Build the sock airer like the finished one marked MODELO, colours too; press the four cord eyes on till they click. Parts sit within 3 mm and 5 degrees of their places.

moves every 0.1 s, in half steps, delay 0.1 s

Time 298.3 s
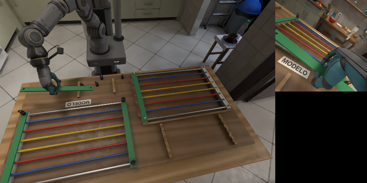C555 R421626338521598501508499400009t515521590i515554591m504531560e428577439

hold
B502505500
B507514500
B512525500
B517535500
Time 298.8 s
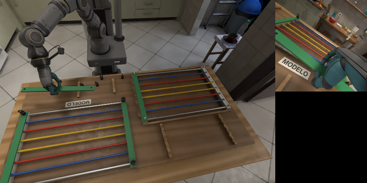C555 R423626338521598501508499400009t515521590i515554591m504531560e431577438

B520543500
B524550500
B526555500
B528559501
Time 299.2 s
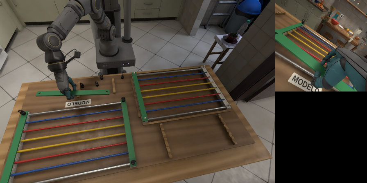C555 R442626333521598501508499400009t515521590i515554591m504531560e450577433

B528561501
B529561500
B528559500
B526555500
